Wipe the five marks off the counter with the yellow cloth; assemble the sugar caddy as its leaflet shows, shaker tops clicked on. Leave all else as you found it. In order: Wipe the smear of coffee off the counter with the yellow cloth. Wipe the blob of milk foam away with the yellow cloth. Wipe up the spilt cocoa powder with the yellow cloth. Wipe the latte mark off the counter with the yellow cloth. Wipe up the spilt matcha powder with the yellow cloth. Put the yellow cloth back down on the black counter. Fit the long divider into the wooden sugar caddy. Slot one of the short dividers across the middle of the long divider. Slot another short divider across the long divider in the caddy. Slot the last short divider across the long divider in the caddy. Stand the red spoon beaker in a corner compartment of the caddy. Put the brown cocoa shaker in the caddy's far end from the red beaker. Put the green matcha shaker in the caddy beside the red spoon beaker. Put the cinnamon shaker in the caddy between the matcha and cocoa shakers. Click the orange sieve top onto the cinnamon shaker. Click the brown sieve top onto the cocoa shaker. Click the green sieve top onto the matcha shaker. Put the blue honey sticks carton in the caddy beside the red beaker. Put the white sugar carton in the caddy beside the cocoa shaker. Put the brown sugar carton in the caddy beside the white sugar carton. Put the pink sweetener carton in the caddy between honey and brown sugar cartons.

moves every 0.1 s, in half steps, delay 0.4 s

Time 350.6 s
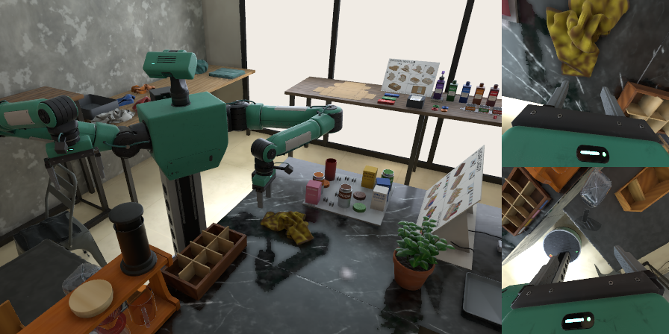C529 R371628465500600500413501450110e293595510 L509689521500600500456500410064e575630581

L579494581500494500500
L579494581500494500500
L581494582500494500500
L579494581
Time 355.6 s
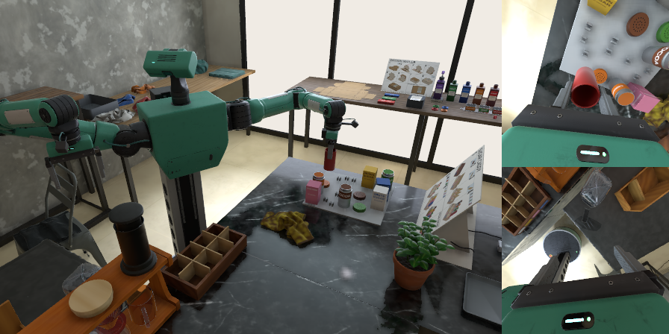C529 R371628465500600500413500450110e293594510 L582679595500600500473500404049e555642682

L425488418500504500500
L423500417500504500500
L423504417500504500500
L425504418500504502500
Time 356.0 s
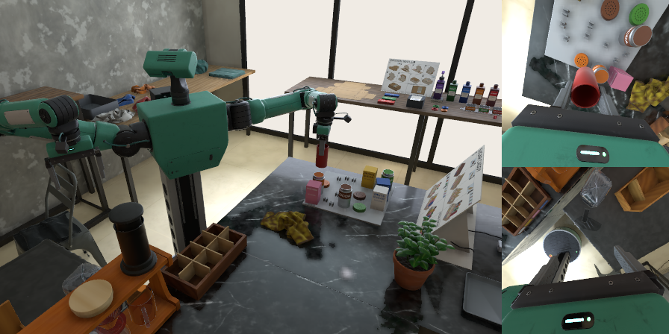C529 R371628465500600500413500450110e293594510 L569668579501600500470500405049e564638670

L426504416500504502500
L426504416500504500500e529478383
L424504416498506500500e519474379
L425504418e511478379
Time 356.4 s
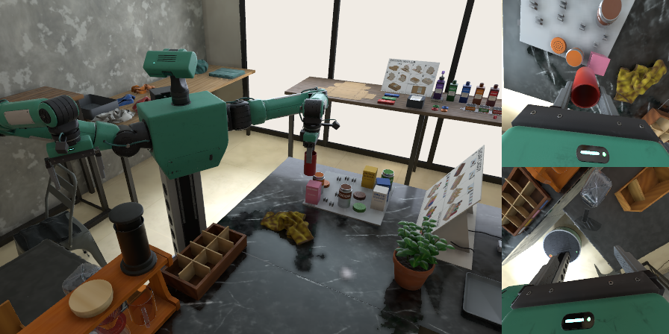C529 R371628465500600500413500450110e293594510 L553669561501600501468501405049e574634652

L425504418500504502500e505482378
L425504418500504500500e498484374
L425504418498504500500e487484375
L425504418498504500500e480488378
